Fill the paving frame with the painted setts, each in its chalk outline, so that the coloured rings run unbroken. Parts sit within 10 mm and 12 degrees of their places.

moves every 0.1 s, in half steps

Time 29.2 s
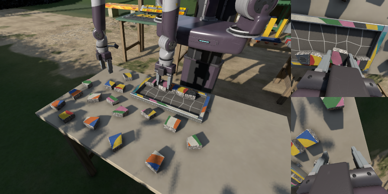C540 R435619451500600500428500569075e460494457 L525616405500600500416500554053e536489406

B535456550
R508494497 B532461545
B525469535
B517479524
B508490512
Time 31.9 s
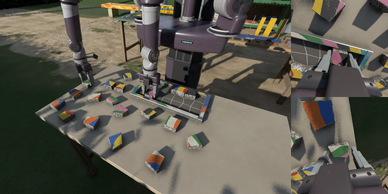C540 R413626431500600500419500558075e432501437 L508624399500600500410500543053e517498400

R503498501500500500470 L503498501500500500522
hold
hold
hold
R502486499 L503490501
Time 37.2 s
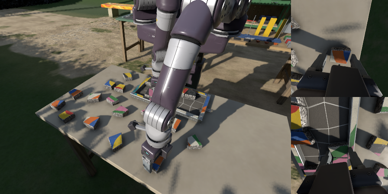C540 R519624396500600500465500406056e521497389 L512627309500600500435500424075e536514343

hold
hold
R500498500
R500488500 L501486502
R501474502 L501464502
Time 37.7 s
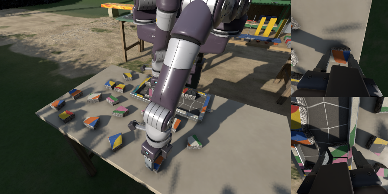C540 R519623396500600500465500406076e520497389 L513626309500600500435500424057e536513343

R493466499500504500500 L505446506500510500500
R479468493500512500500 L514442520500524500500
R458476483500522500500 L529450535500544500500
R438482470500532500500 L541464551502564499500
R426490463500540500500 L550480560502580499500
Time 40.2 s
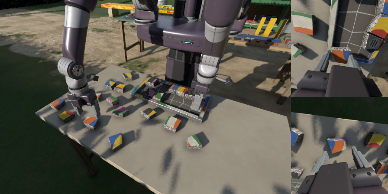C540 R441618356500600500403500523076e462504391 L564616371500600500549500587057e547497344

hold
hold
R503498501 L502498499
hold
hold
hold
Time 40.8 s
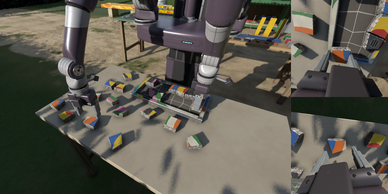C540 R441618356500600500403500523076e462504391 L564616370500600500549500587057e547496343

R503508496 L500502504
R505520493500502500500 L499506507
R504528496 L498520505
R502528499 L499532503
R503522501 L501534502501502502500
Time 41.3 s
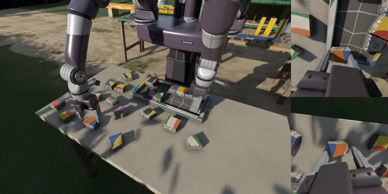C540 R442624354500600500403500523076e462510389 L563620371500600500549499587057e545502343

R501514502 L501528502
R501508502 L501516502498500501500
L501504502
R501498502
hold
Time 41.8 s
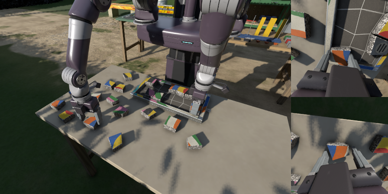C540 R442626354500600500403500523076e462512389 L563625371500600500549500587057e546507342

R501498502500500500470 L501500502500500500510
hold
hold
hold
R501494502 L501496502
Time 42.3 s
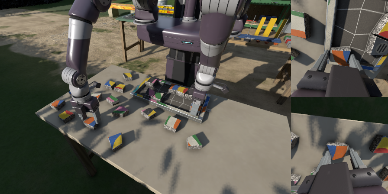C540 R442626354500600500403500523059e462512389 L563625371500600500549500587067e545507342

R501476502 L501482502
R505454502500498500500 L503466501
R524444508500492500500 L509462491
R546446515500484500500 L514464479
R576456523500472500500 L520472463
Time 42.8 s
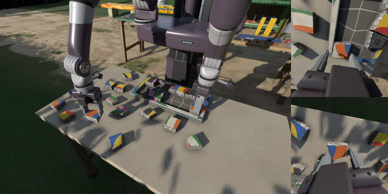C540 R448615356500600500401500515059e465500390 L565616368500600500549500587067e550498342

R602472530500462500500 L527482451
R615486534500456500500 L531492445
R621494536501454497500 L531496440
R622496538501454497500 L531498440
R622498538501454497500 L531500442
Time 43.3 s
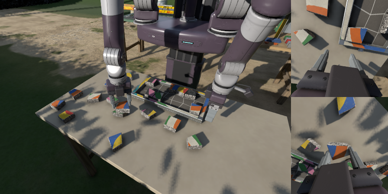C540 R480612366499600500404499473059e483489389 L573615352499600500549500587067e568490336

R622500540502454499500 L531500442
R622500540502454499500 L530502443
R622498538501454497500 L527504446
R622498538499454498500 L523504453
R622500540499454498500 L518506464
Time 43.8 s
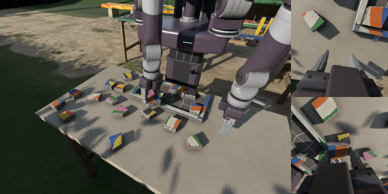C540 R513612376500600500424499435059e508487389 L581617337499600500549500587067e580489334

R620502539500454500500 L513508476
R610506537502456499500 L505504488
R598506531500462500500
R576508527499472498500
R552508519499480498500
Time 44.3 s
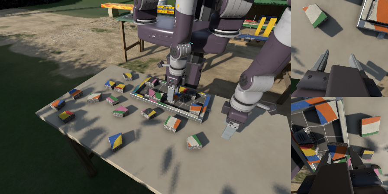C540 R538614384500600500450500414059e531488395 L582618335500600500549500587067e582490333

R526506512
R509502504500496500500
hold
hold
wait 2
L497498504
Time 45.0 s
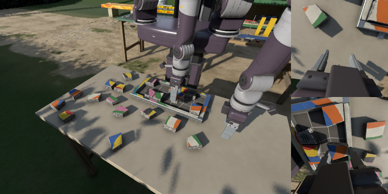C540 R540615385500600500453500412059e534489395 L582618335500600500549500587067e582490333

L497496504
R497496504
hold
R499498503
hold
R501500502
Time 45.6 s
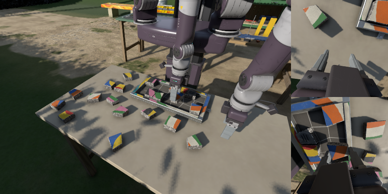C540 R540615385500600500452500412059e534489395 L582617335500600500549500587067e581490334

R504504503
R504514503
R502526504
R499534503
R499534503
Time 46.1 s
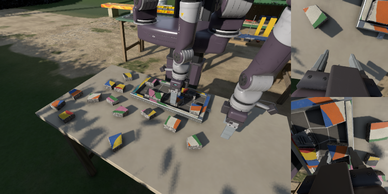C540 R541621385500600500453500412059e535495394 L582617335500600500549500587067e581490334

R499524503
hold
hold
R500500504500502500510 L499498503500500500507
hold
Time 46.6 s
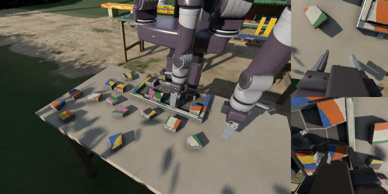C540 R541624385500600500452500412061e535498394 L582617335500600500549500587067e581490334

hold
hold
R499496503 L496498502
R499482503e502482495 L483494502500496500500e498500501
R494468501e495470503 L465492502500490500500
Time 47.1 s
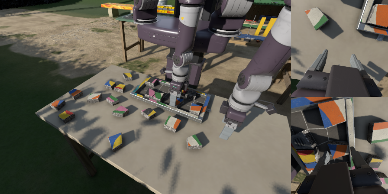C540 R541622385500600500452500412069e536496393 L580617335499600500547500588074e580490334

R476466496499508498500e474470506 L442492500499484498500
R453470495499518498500e453474505 L421494499499478498500e460498504
R421476490500528500500e429480502 L410494498500474500500e463498503
R396484485500538500500e411488491 L403498499500474500500e414500520
R382492483500544500500e401494485 L403498499499474498500e417502526
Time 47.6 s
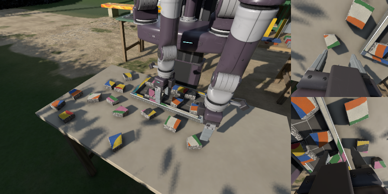C540 R522616381500600499432500427069e521490393 L557616334500600500527500596074e560489338

R375498482500548500500 L405498498500474500500e427504529
R373500483500550500500 L407498497498474501500
R373498483500548500500 L407498497500474500500
R372498481500548500500 L404496496500474500500
R370500482501548502500 L404496496498474501500
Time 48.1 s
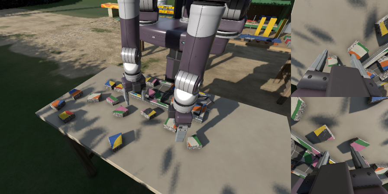C540 R487616375501600500407501464069e492490392 L532616332501600500503500600074e542491346

R371500484501548502500 L405498498498474501500
R370500482501548502500 L404498496501472502500
R370498482499548503500 L405498498501472502500
R372498481500548504500 L407498497501474502500
R372498481502550504500 L408498494501474502500
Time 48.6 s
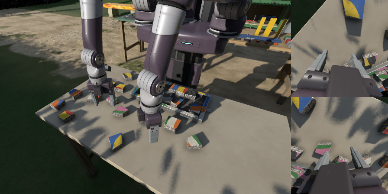C540 R453616370501600500400501509069e469494396 L506616331501600500477500597074e530496353

R371500479501550502500 L408498494499474503500
R371502479499548503500 L406500495499474503500
R373502483500548504500 L409502496500474500500
R382504483502544504500 L416504497500476500500
R396506485501540502500 L427506496499480503500
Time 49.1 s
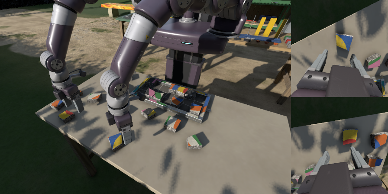C540 R419617364501600500413501550069e452507399 L481617329501600500455500589074e521509359

R422508487499532503500 L445508498499484503500
R447508493499522503500 L466508499499488503500
R476504496 L484502499
R495500498499504503500
hold
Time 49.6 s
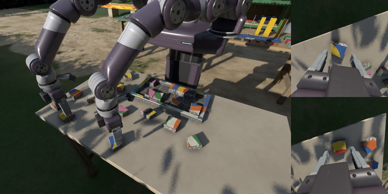C540 R409619362501600500421501561069e447517401 L474619329500600500448500586074e518518361

hold
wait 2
L504500500
R504496500 L505500497
hold
hold
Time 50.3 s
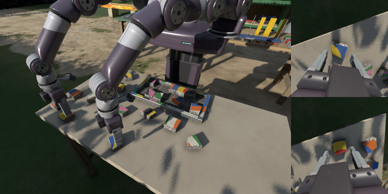C540 R409619362500600500421500561069e447516401 L474619328500600500449500586074e519518361

R503498501
hold
R502500499500500500496 L504502500500498500500
R500502500500502500500 L503512496500496500500
R500506500 L503522496
R500510500 L504528498
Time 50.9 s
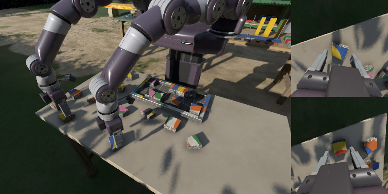C540 R409620362501600500422501562065e447518401 L474622328500600500447500585074e519522361

R503516501 L503526501
R503520501 L503520501
R503522501 L503510501
R504522503 L503502501
R503514501
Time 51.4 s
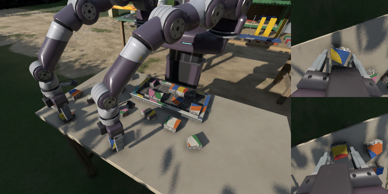C540 R409626362501600500422501562065e447524401 L474627328500600500447500585074e519528361

R503504501
hold
hold
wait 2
R503498501500500500470 L503498501500498500469
hold
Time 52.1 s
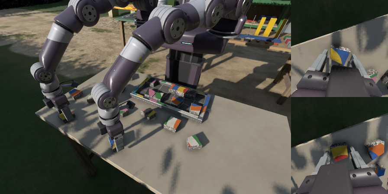C540 R409627362501600500422501562054e447525401 L474627328500600500447500585063e519528361

hold
hold
R503484501 L503486501
R503464501 L503464501
R514446502501496502500 L515446499
